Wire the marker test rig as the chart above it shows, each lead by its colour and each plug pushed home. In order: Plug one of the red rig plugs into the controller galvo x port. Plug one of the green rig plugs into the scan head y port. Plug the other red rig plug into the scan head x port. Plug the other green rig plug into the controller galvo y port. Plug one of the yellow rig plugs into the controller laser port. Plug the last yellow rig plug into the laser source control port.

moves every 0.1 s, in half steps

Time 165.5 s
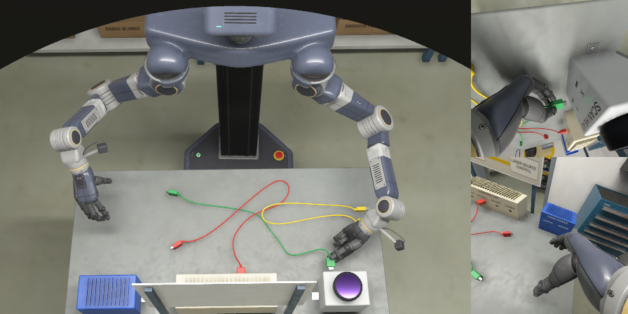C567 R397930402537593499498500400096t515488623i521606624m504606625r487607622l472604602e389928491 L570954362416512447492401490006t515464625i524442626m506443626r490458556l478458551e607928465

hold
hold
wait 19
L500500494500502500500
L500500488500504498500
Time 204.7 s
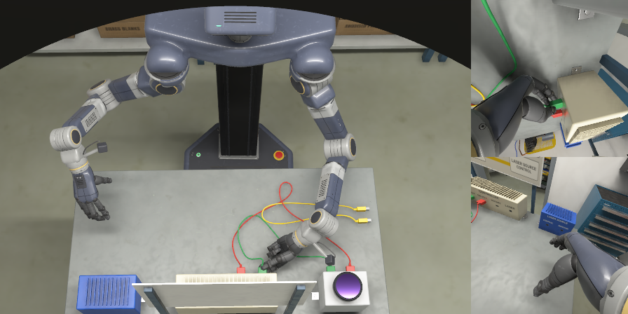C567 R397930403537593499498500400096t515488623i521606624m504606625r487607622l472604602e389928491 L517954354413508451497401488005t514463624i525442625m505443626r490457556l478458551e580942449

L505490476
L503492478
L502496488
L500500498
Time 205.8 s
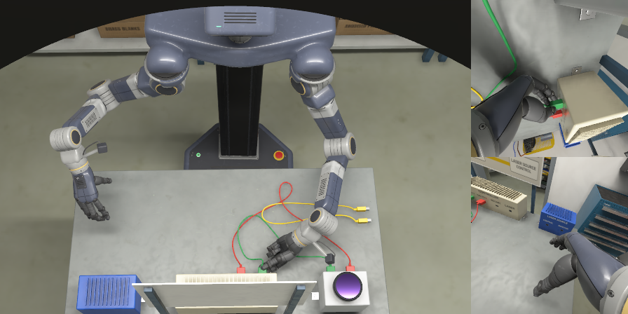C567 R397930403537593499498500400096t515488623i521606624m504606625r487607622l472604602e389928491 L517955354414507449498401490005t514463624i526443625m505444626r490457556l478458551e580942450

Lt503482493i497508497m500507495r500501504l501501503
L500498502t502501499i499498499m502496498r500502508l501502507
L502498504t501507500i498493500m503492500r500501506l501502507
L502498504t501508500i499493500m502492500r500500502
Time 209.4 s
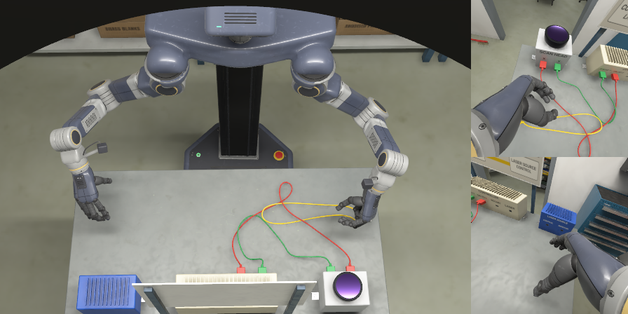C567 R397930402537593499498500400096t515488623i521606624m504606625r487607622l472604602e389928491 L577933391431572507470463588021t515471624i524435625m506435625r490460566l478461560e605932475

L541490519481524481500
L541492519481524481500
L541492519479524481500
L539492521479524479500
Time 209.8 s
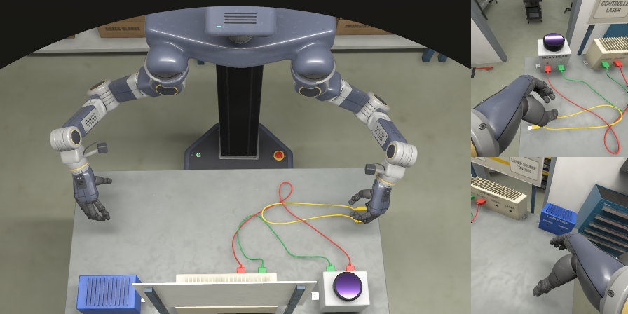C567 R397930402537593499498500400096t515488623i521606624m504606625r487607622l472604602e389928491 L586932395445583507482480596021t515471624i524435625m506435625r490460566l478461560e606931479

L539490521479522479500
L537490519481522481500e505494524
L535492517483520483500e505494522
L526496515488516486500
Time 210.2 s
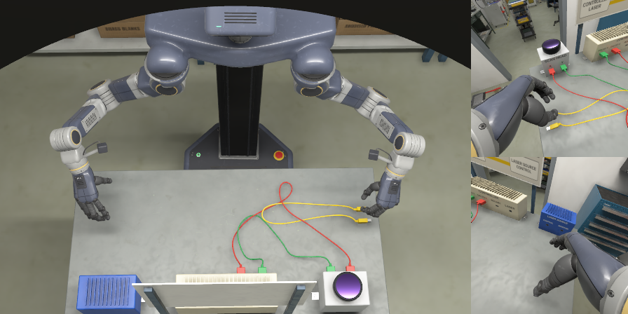C567 R397930402537593499498500400096t515488623i521606624m504606625r487607622l472604602e389928491 L594931398458590503495494600021t515471624i524435625m506435625r490460566l478461560e607930484

L516496509492510492500
L508498506496504496500
hold
hold
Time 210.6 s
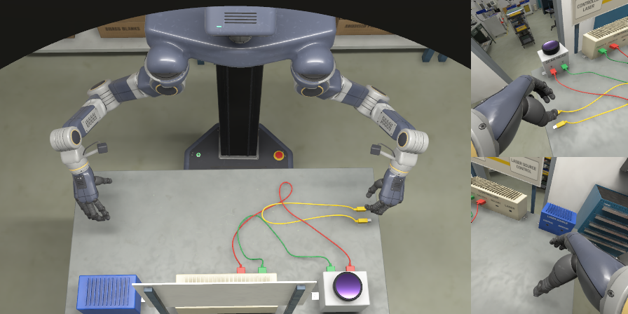C567 R397930402537593499498500400096t515488623i521606624m504606625r487607622l472604602e389928491 L597930400463593501501500600021t515471624i524435625m506435625r490460566l478461560e607930485

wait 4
L498498502
hold
hold
L500500502
hold
hold
Rr500499500
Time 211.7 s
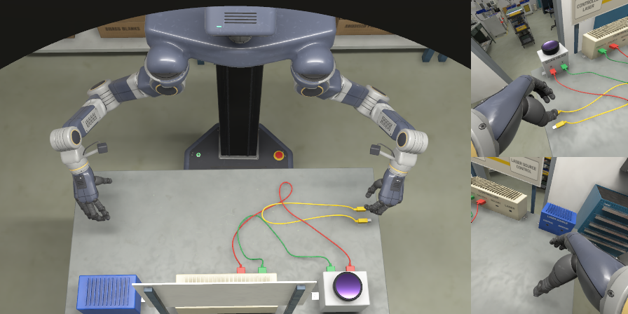C567 R397930402537593499498500400096t515488623i521606624m504606625r487607622l472604602e389928491 L597930400463593501501500600021t515471624i524435625m506435625r490460566l478461560e607930485

Ri501500500m501500500r500480501l501492504
Ri502500500m502500500r501448487l503463506
Ri502500500r502439457l507440486
Rr502461448l506449460
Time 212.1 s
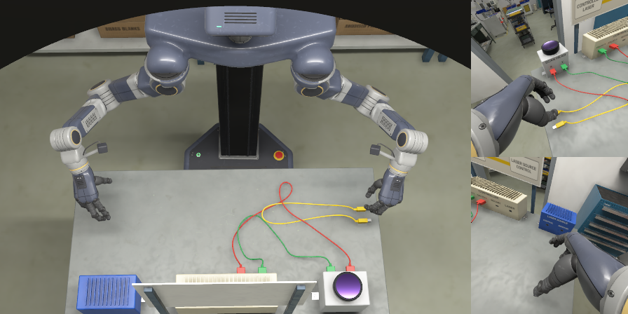C567 R397930402537593499498500400096t515488623i523605624m506606625r489544592l475549598e389928491 L597930400463593501501500600021t515471624i524435625m506435625r490460566l478461560e606930485

Rr502488463l506477456
Rr501499489l501496476
Rr500500498l500500492
R502500502t500504501i500493501m500496500r500501497l500501495
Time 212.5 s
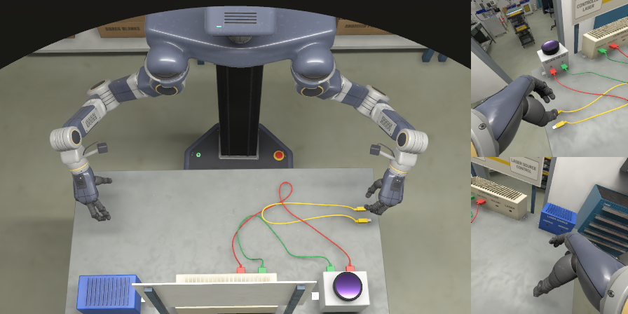C567 R397930402537593499498500400096t515488623i523605624m506606625r490540569l479538563e389928491 L597930400463593501501500600021t515471624i524435625m506435625r490460566l478461560e606930485

R516500501t500512501i500485501m500488500
R534502501t500511501i500486500m500488500r500500498
R562506498498500500500t500512500i501489500m500488500
R586508495498502500500t500512500i501488500m500488500
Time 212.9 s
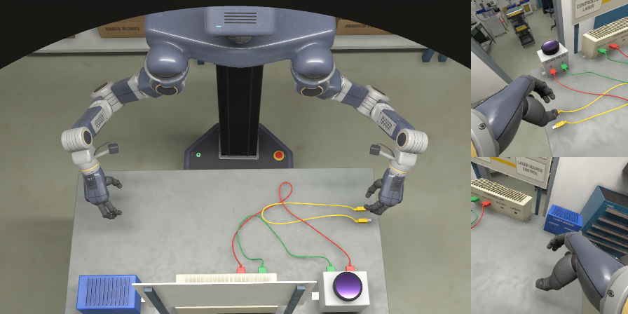C567 R407931402537593499498499400071t515503624i524587625m506591625r490540566l479539560e391931490 L597930400463593501501500600021t515471624i524435625m506435625r490460566l478461560e607930485

R598510495t500513500i500487500m501488500e524526493
R604510497498502498500t500512500i500488500m501488500e524524491
R606510497t500511500i500488500m500488500e524524485
R606510497t500510500i500493500m500488500e523524477
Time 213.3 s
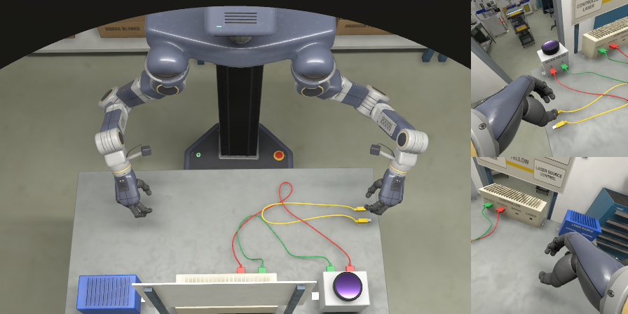C567 R430934401538593497497498400040t515518624i524571625m506575625r490540566l479539560e397936488 L597930400463593501501500600021t515471624i524435625m506435625r490460566l478461560e606930485

R604510495498502498500t500509500i500495500m500490500e523522471
R604510495t500505500i500497500m500495500e521520467
R606510497498500500500t500503500m500497500e521516459
R606510497496500500500e520514451
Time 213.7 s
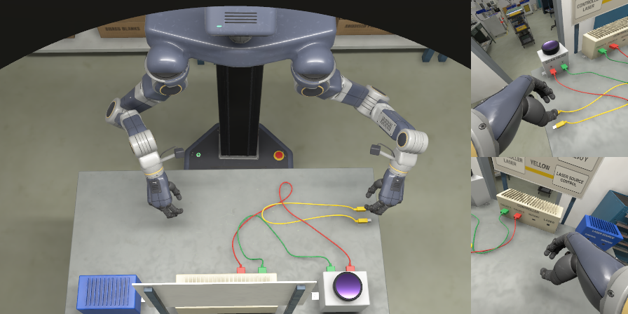C567 R454936400538592496496497400027t515525625i524567625m506567625r490540566l479539560e401940480 L597930400463593501501500600021t515471624i524435625m506435625r490460566l478461560e606930485

R604510497496502498500t500508498i499495499m500495498r500500498l500500499e522510445
R604510497t500502500i500499500m500498500r499500500l501500500
R604510497498502498500t500506499i500497499m500497499r500500499l500500499
R604510495t500498501i500502501m500502501r500500501l500500501
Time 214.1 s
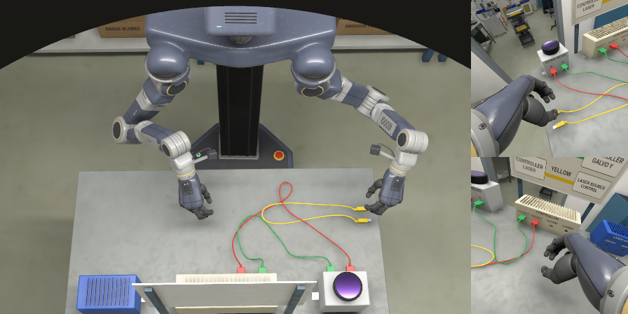C567 R477939399539592494495496400019t515530624i524564625m506564625r490540565l479539559e407943467 L597930400463593501501500600021t515471624i524435625m506435625r490460566l478461560e606930485

R606510495e539498419
R606510495498502498500e543492419
R604510497496502498500i500501500m500501500e552492424
R604510497e560490426
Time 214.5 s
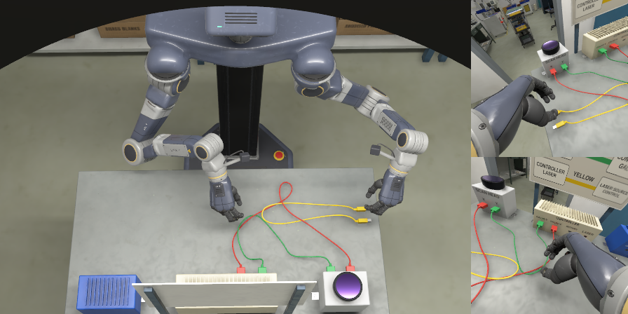C567 R497941397539592492493495400024t515527625i523566626m507566625r490540566l478539560e418941449 L597930399463593501501500600021t515471624i524435625m506435625r490460566l478461560e606930485

R606510497e568484430
R606510497498502498500e572482438
R604510497496502498500e576480446
R604510497e579478452
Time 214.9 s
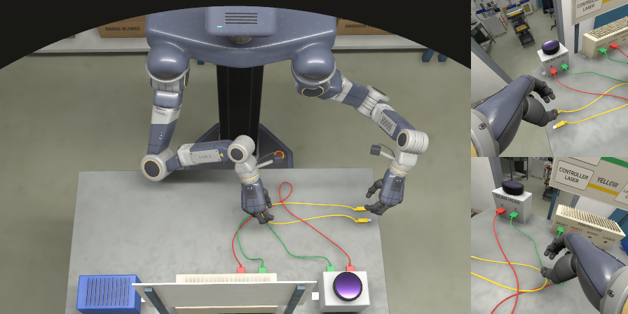C567 R524944396539591490492493401024t515527625i523567626m507566625r490540566l478539560e434937435 L597930400463593501501500600021t515471624i524435625m506435625r490460566l478461560e606930485

R604510497498500498500e581474459
R604510497498502498500e583472467
R604508497496502498500e585470475
R604508497e585470481
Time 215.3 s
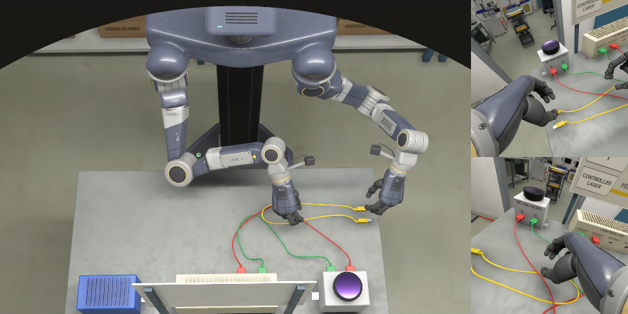C567 R547946395540591488491491401024t515527625i523567626m507566625r490540566l478539560e453931427 L597930400463593501501500600021t515471624i524435625m506435625r490460566l478461560e606930485

R602510495498500498500e586468487
R602510495498502498500e588464495
R604510495e590462505
R602510495498500498500e590460513
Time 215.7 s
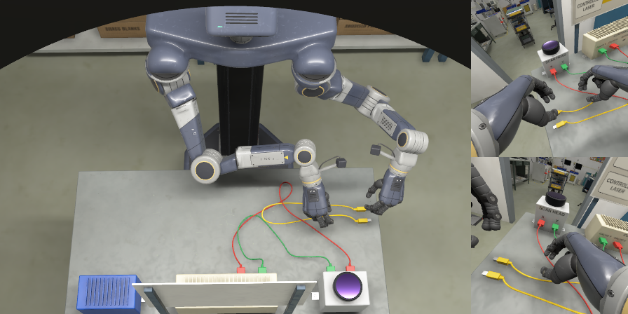C567 R571949394540591487490490401024t515527625i523567626m507566625r490540566l478539560e473923427 L597930400463593501501500600021t515471624i524435625m506435625r490460566l478461560e607930485

R598510495498500498500e587458519
R588508495498502498500e583456525
R566504498
R542502499498500498500
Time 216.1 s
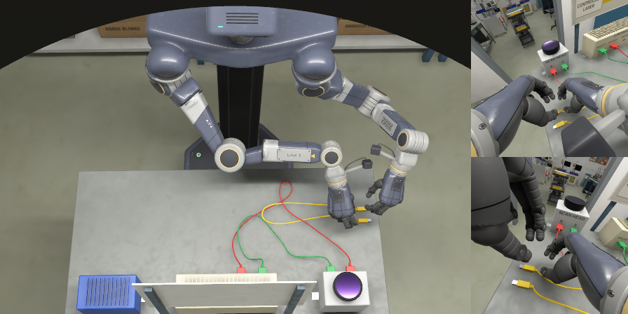C567 R589950394541590486489489401024t515527625i523567626m507566625r490540566l478539560e491914432 L597930400463593501501500600021t515471624i524435625m506435625r490460566l478461560e607930485

R518500497
hold
R496498500
hold
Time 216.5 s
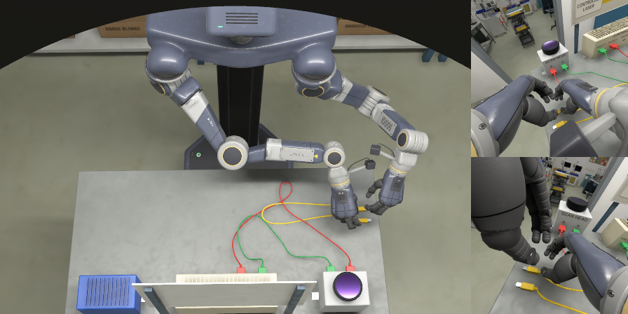C567 R590950393541590485489489401024t515527625i523567626m507566625r490540566l478539560e493913433 L597930399463593501501500600021t515471624i524435625m506435625r490460566l478461560e607930485

hold
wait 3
R496498502
hold
R496498502
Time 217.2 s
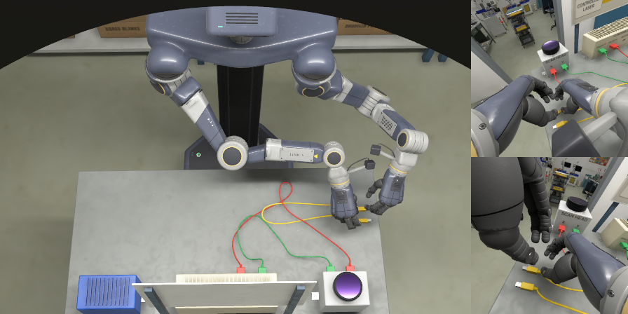C567 R590950393541590485489489401024t515527625i523567626m507566625r490540566l478539560e493913433 L597930400463593501501500600021t515471624i524435625m506435625r490460566l478461560e607930485

hold
hold
R502508502
R506520504
R512534506
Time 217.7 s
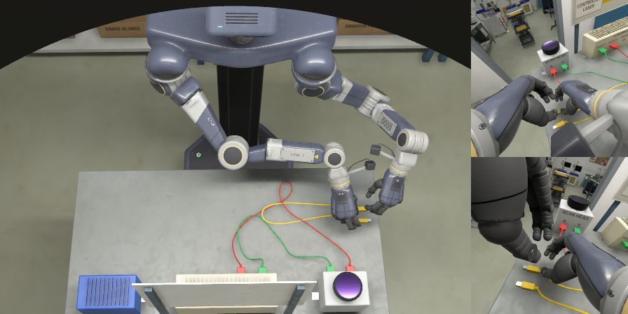C567 R591953393541590485489489401024t515527625i523567626m507566625r490540566l478539560e493913434 L597930400463593501501500600021t515471624i524435625m506435625r490460566l478461560e607930485

R514542504
R514540504
R510534504
R506524502
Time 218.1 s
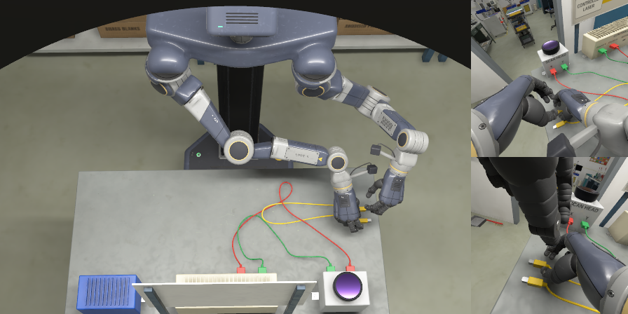C567 R594961394541590486489489401024t515527625i523567626m507566625r490540566l478539560e497914439 L597930400463593501501500600021t515471624i524435625m506435625r490460566l478461560e607930485

R502516502
hold
hold
Rt499499500
hold
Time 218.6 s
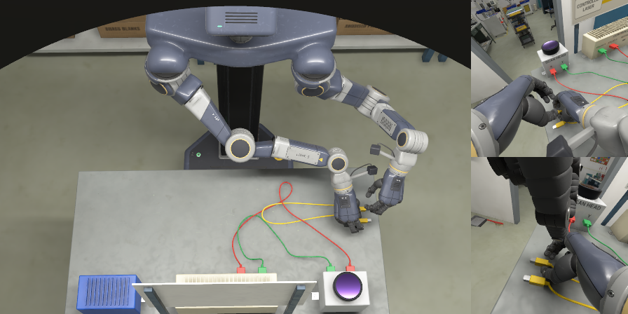C567 R595963394541590486489489401023t516528624i523567626m507566625r490540566l478539560e498914440 L597930400463593501501500600021t515471624i524435625m506435625r490460566l478461560e607930485

hold
R498504500t499504500i500494500m500495500
R498502500
R498502500i500493499m500495500
Rt499504500i500493499m500495500
